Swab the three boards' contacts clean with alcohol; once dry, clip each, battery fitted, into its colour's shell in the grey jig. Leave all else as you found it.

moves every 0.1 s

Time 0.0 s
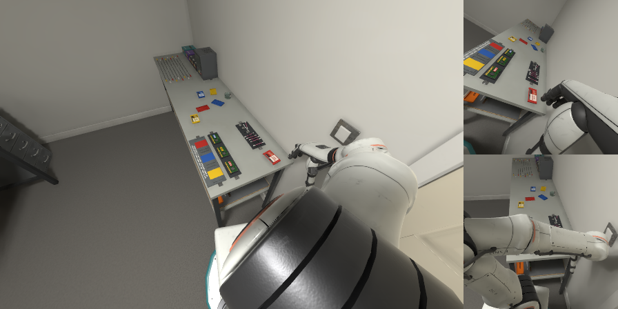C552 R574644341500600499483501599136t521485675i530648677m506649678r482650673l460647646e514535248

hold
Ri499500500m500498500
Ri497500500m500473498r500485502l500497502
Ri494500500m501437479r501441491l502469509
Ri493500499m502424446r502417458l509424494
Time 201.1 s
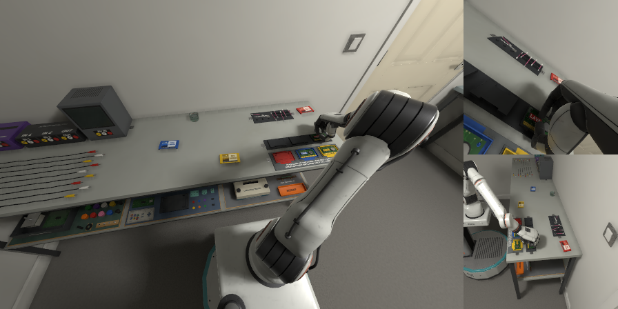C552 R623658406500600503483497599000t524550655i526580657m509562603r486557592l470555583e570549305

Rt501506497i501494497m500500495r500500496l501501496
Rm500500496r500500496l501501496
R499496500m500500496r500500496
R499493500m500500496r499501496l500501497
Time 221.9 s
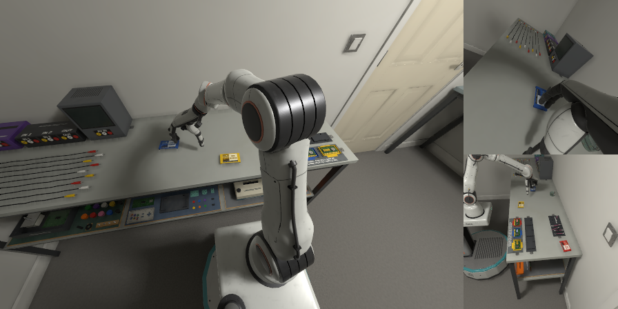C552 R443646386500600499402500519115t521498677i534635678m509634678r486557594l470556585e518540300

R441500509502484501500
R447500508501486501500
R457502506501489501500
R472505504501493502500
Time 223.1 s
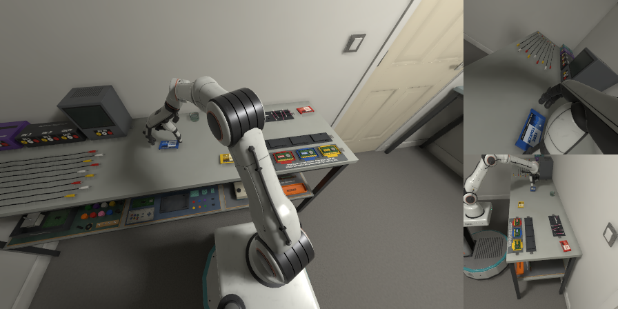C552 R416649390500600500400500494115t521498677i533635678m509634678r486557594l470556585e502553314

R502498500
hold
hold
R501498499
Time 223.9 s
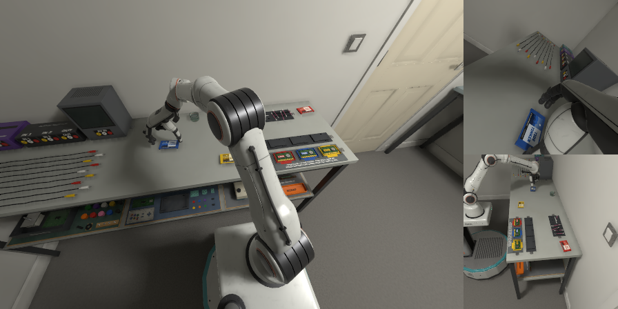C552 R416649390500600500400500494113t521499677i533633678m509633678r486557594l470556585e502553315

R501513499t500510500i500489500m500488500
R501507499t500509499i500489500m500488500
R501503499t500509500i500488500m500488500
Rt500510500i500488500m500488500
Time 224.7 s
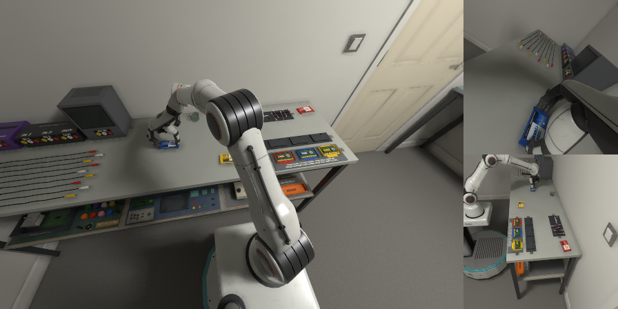C552 R416653390500600500400500494075t521517677i534612678m509616678r486557594l470556585e502554315

Rt501510499i499493499m500490498r500500496l501500496
Rt501513499i499493499m500491498r500500496l501501496
Rr500500496l501501496
Rr500500496l501501496
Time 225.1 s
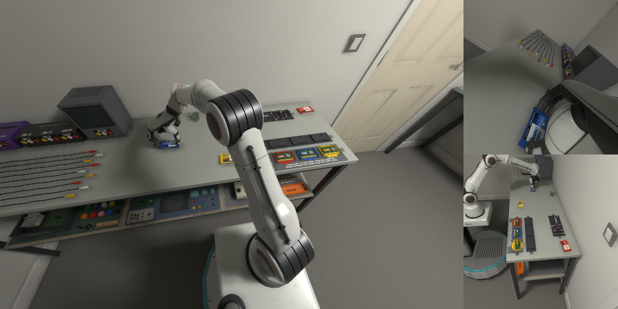C552 R416653390500600500400500494075t521516677i533610678m509614678r486557589l470557580e502554315

Rr500501496l500501497
R502496500r500501496l500501497
R502492500
R502483499r499501496l500501497
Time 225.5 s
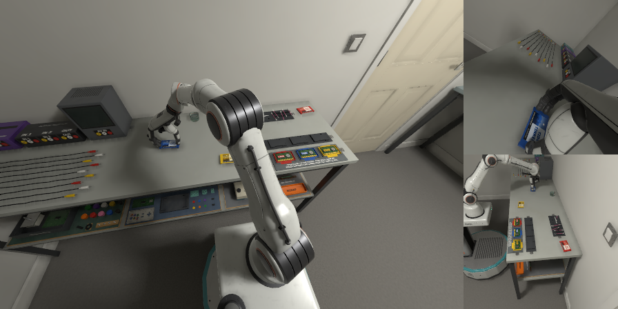C552 R416653390500600500400500494075t521516677i533610678m509614678r486558584l470558576e502554315

R505478498
R515476497r499501497l500501497
R526479494r500502498l500501498
R538484492500499500500
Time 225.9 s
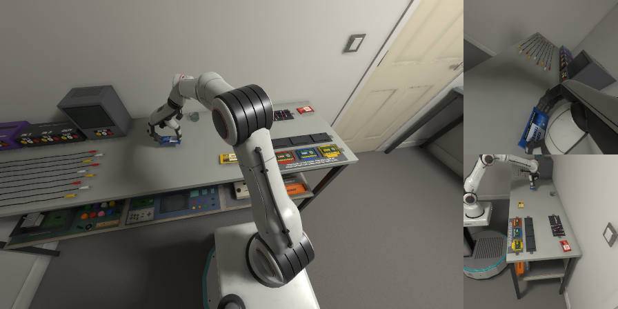C552 R421644389500600501400500494075t521516677i533610678m509614678r486559580l469559573e507549311

R548492490
R555497489499498499500
R560499487
R561499487499498499500
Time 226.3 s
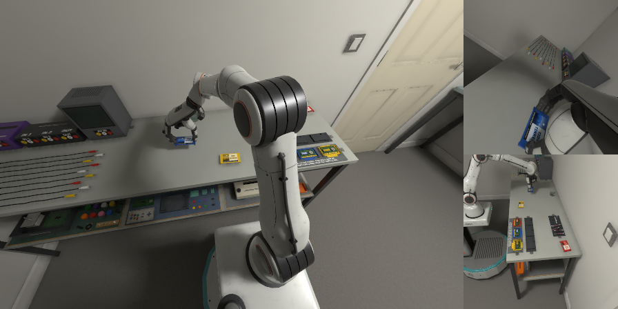C552 R445641385499600501400499492075t521516677i533610678m509614678r486560580l469560572e517541303

R560499487
R562500487498498498500
R561500487498498498500
R560500487499498498500
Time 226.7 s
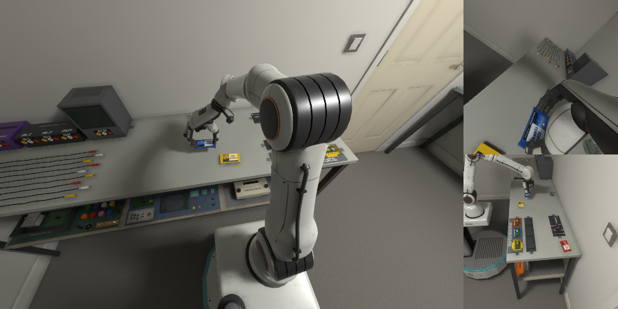C552 R470641379499600501401499490075t521516677i533610678m509614678r486560580l469560572e527536295

R560500487499498498500
R562500487
R561500488498498498500
R561500488
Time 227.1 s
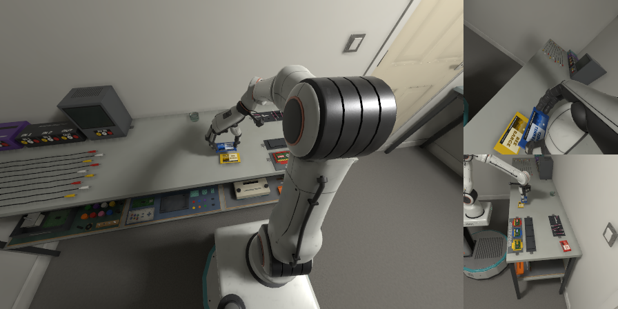C552 R496641374499600501401499487075t521516677i533610678m509614678r486560580l469560572e533534289

R560500487498498498500
R560500487499498497500
R560500488499498497500
R552500489
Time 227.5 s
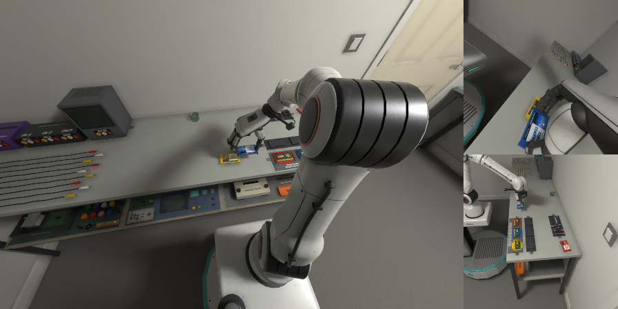C552 R521641369500600501401500485075t521516677i533610678m509614678r486560580l469560572e538533286

R544500491498499498500
R531500494498499498500
R521500496
R510500498
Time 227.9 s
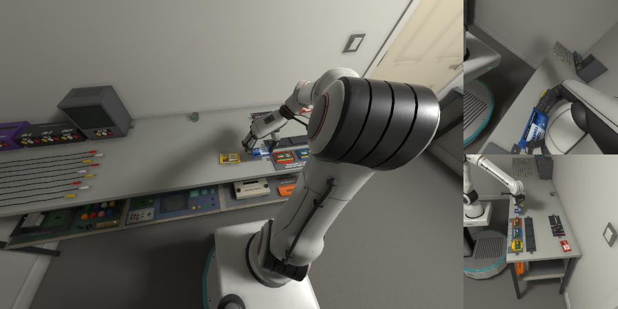C552 R535641366500600500401500484075t521516677i533610678m509614678r486560580l469560572e540534287

hold
hold
R500500499
hold
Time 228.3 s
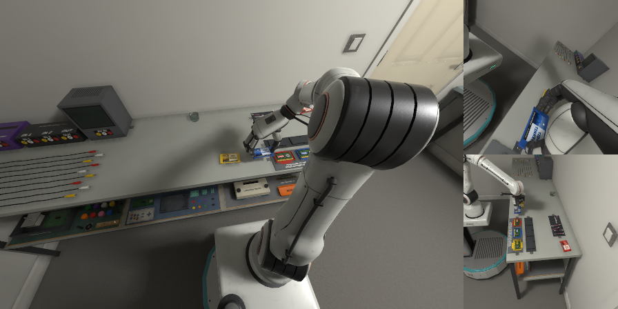C552 R536641366501600499401501484075t521516677i533610678m509614678r486560580l469560572e540534287

B500494500
B500482500
B499467500
B498455500
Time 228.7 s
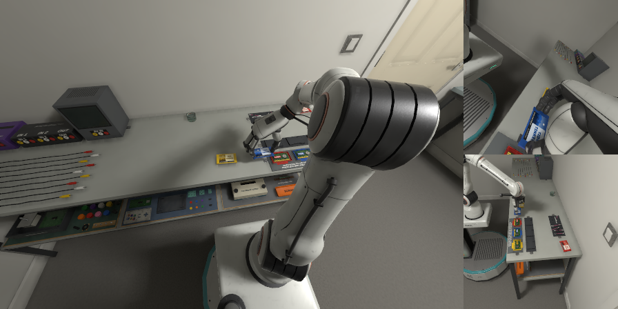C552 R536641366502600499401502484075t521516677i533610678m509614678r486560580l469560572e543533287

B498446500
B498441500
B498438500
B498438500
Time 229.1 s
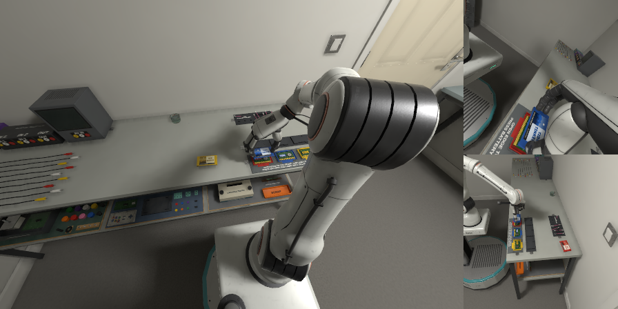C552 R536641366502600499401502484075t521516677i533610678m509614678r486560580l469560572e541534287

B498441500
B498447500
B498456500
B499467500
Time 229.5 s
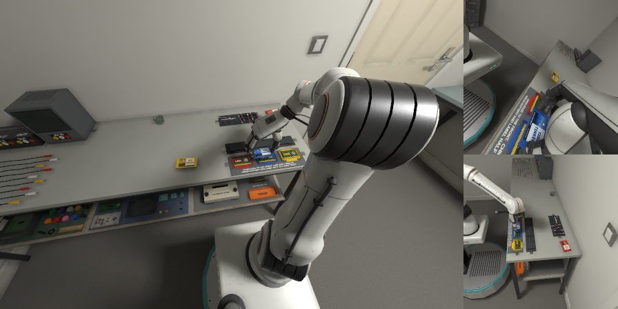C552 R536641366501600499401501484075t521516677i533610678m509614678r486560580l469560572e540534287

B499479500
hold
hold
hold
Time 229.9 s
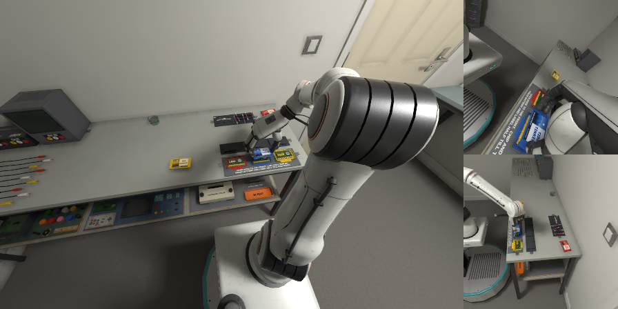C552 R536641366501600499401501484075t521516677i533610678m509614678r486560580l469560572e540534287

hold
hold
R501506500
R501512500
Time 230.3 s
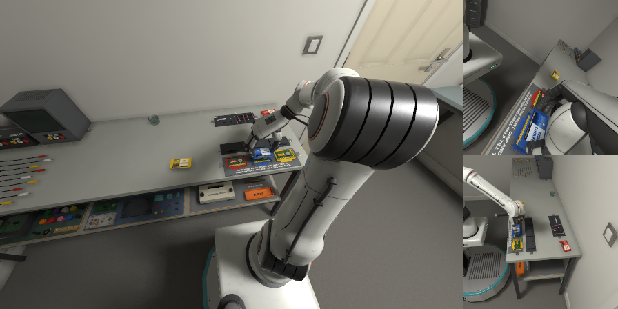C552 R536641366502600499401501484075t521516677i533610678m509614678r486560580l469560572e541534288

R501514500
R501511500
R501507500
hold
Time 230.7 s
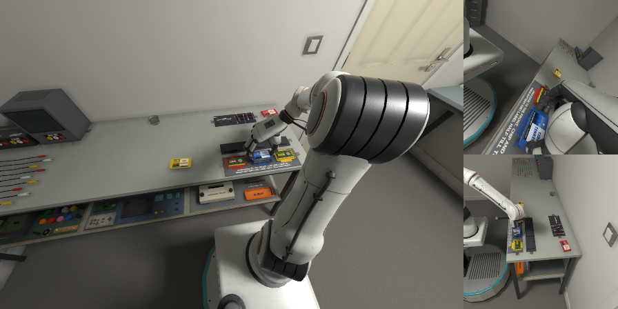C552 R537647366502600498401501484075t521516677i533610678m509614678r486560580l469560572e541535290

hold
hold
hold
hold
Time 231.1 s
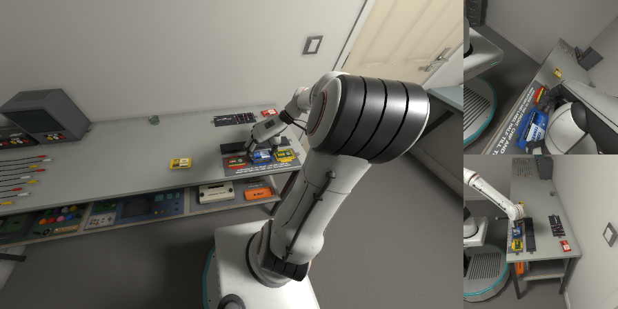C552 R537647366502600499401501484075t521516677i533610678m509614678r486560580l469560572e541534290

R499499499
hold
hold
R500500500
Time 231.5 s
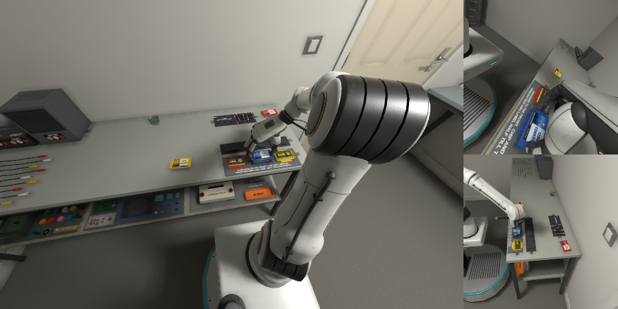C552 R536647366502600499401501484075t521516677i533610678m509614678r486560580l469560572e541534290

hold
hold
R499502499499500498500
R498505499497500497500
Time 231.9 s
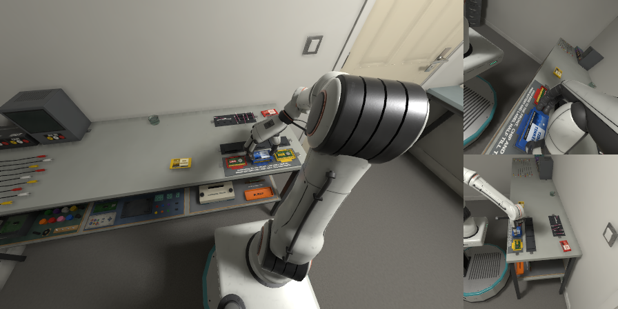C552 R536648366503600498401502484075t521516677i533610678m509614678r486560580l469560572e541535290

R499505500
R500503500
R499501499
hold
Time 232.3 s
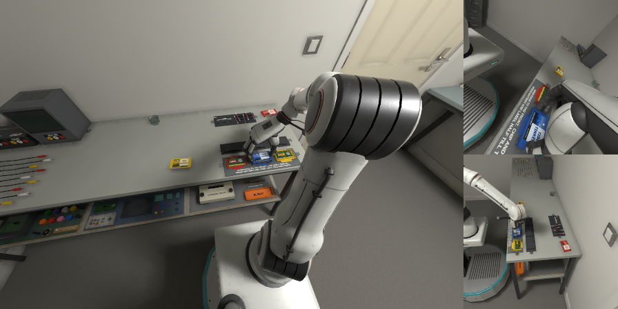C552 R536649366504600496401504484075t521516677i533610678m509614678r486560580l469560572e541535292

R500500499500500501500
R501501499500500503500
R501500500
R500500501
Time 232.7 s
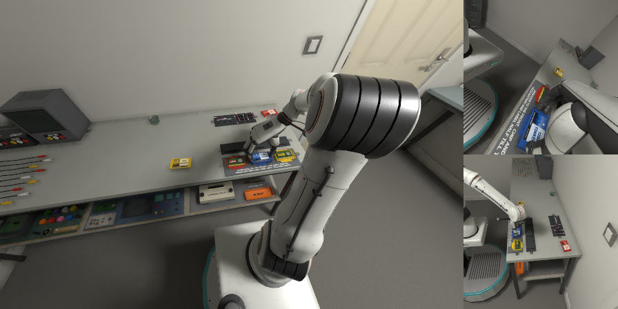C552 R536650366502600496401501484075t521516677i533610678m509614678r486560580l469560572e542535292

R500500500502500500500
R501501498505500501500
R501501497
R501501498502500500500
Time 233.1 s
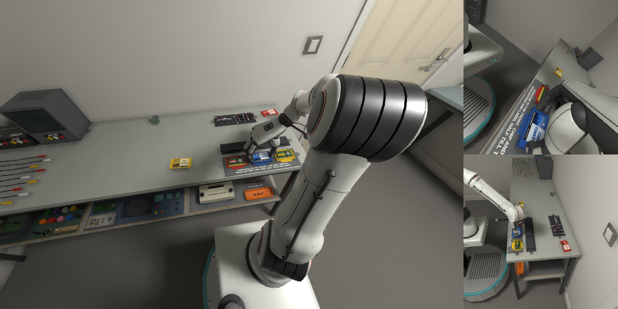C552 R536650366501600500401501484075t521516677i533610678m509614678r486560580l469560572e542535291

hold
hold
R500504499
R500507499
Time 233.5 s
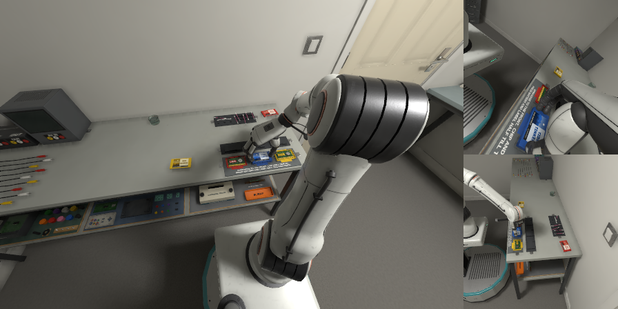C552 R536650366501600501401501484075t521515677i533609678m509613678r486560580l469560572e541535290

R500510499
R501514500
R501515500
R502517499
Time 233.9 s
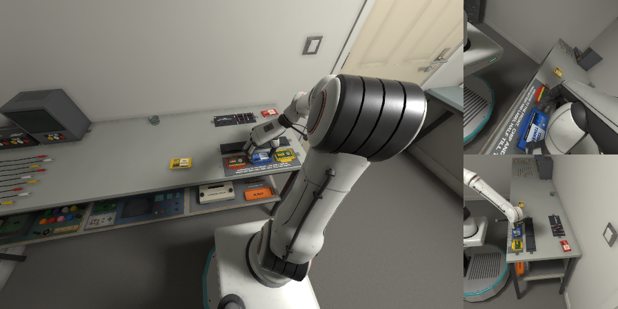C551 R535651366500600501401500484075t521514677i533609677m509613677r486560580l469560572e542535292

R502518499
hold
R502513500
R502507499
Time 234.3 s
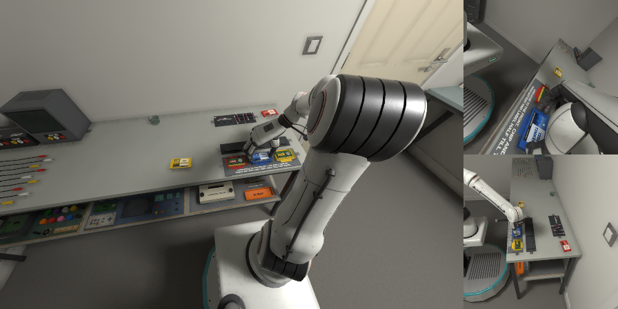C551 R535651366500600501401500484075t520514677i533609677m509613677r486560580l469560572e542535291

R501504499
R501501499
R501500499
hold
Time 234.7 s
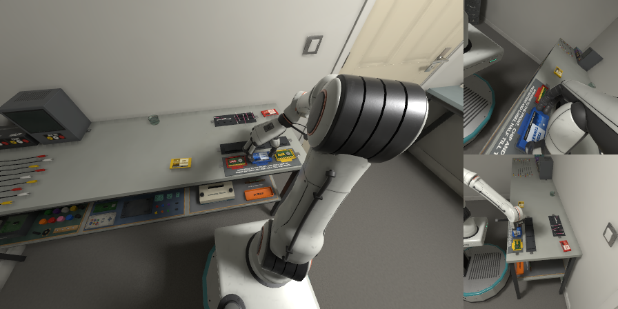C552 R536650366500600501401500484075t521515677i533609678m509613678r486560580l469560572e542535290

hold
Rt501511499i500498500m500495499r499501501l501499501
R501499500t501500500i500509501m500505500r500499505l501499502
R501493502500502500500t501488500i501521500m500517500r500497512l501498506
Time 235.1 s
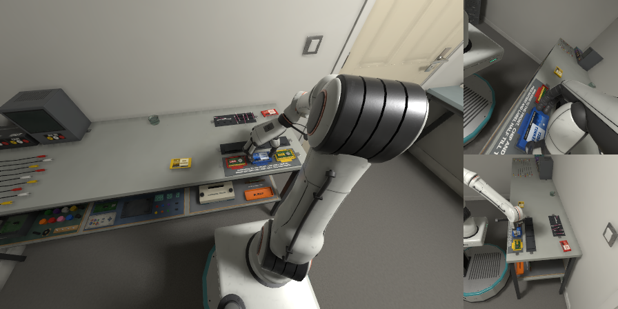C552 R536650366501600501401501484075t521516677i533611678m509614678r486560581l469559573e542535290

R502488505500505500500t500482500i500523500m500520500r500499508l501498507
R504489513500512500500i500516499m500515500r500499504
R506492521500519500500r500500503l500499502
R508495527500525500500l500500502
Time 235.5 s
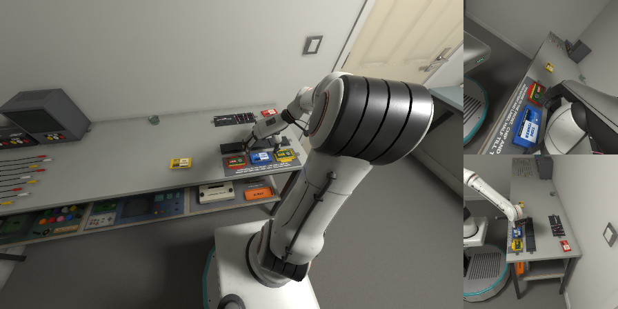C552 R537646371500600500400500501114t521499677i533634678m509634678r486558590l470557580e542534289

R509497530501528500500r500500503l500500502
R510499531501529500500r500499502l500500502
R509499531501529500500l500500502
R509499532502529500500
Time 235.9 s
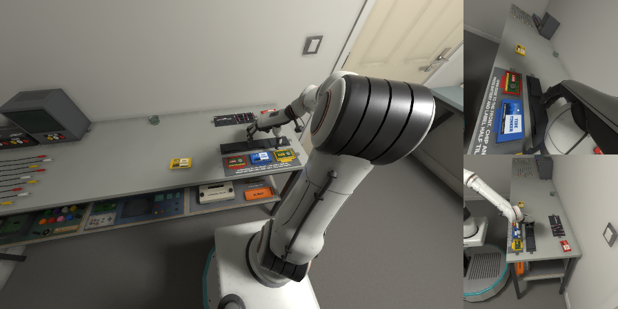C552 R541646385500600498410501543115t521498677i533635678m509634678r486557594l469556583e543535290

R509499531502529499500l501499502
R509499531502529499500
R508498532502529499500
R508499531502529499500
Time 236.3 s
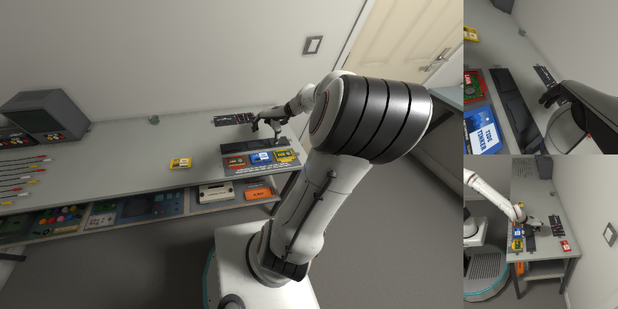C552 R545646399500600498436502577115t521498677i533635678m509634678r486557594l470555585e542535290

R508499531503529499500
R508498529503527499500
R507498527502525499500
R506499525502523499500
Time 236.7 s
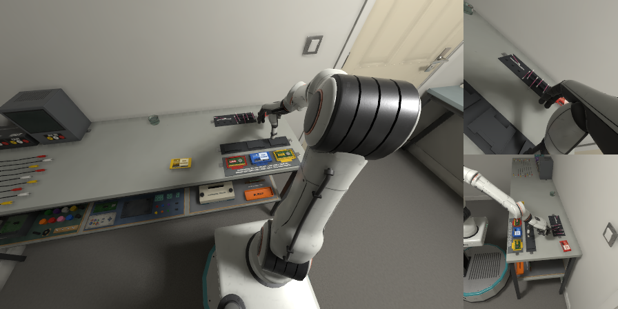C552 R549645412500600499472501596115t521498677i533635678m509634678r486557594l470555585e541535292

R505500523502520499500
R505499522502519499500
R505498520501518499500
R505499520501518499500
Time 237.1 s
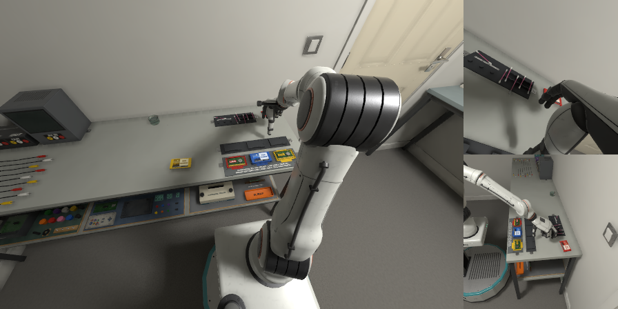C552 R551645421500600499501501600115t521498677i533635678m509634678r486557594l470555585e540537297

R504499519501517499500
R504499520501517499500
R505499521501518499500
R506500522501520499500
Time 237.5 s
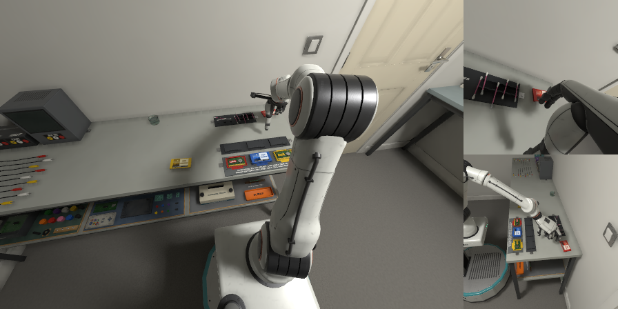C552 R553645429500600500524500597115t521498677i533635678m509634678r486557594l470555585e538539303

R506499525501522499500
R508499530501526498500
R508499532500528498500
R508499533500529499500
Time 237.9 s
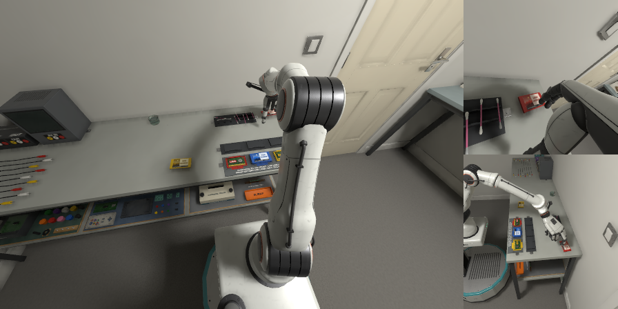C552 R556645443500600500561500579115t521498677i533635678m509634678r486557594l470555585e536547316

R508499531501528499500
R508500529501526498500
R507501528500524498500
R506502524500520499500
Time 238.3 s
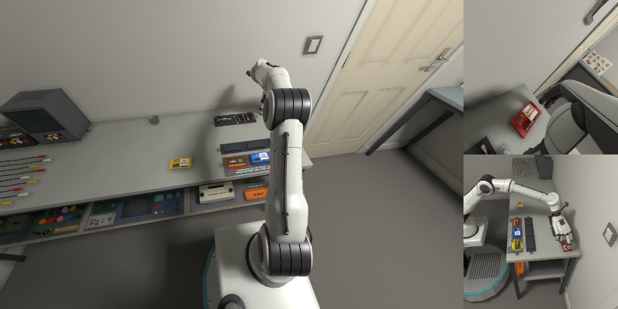C552 R560645456501600500587499549115t521498677i533635678m509634678r486557594l470555585e533562333

R505502519500517499500
R504503515500514499500
R503507511500510499500
R502507505500505500500
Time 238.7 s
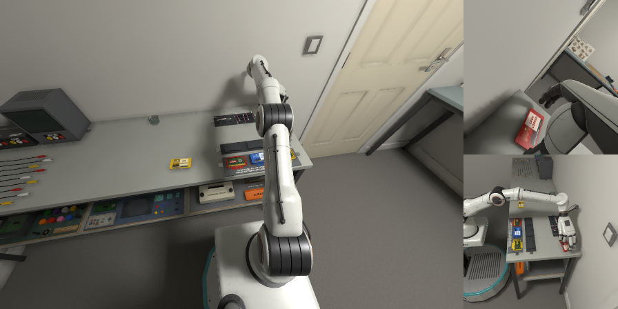C552 R562647463502600500596498529115t521498677i533635678m509634678r486557594l470555585e532580345

hold
hold
R500499499
hold
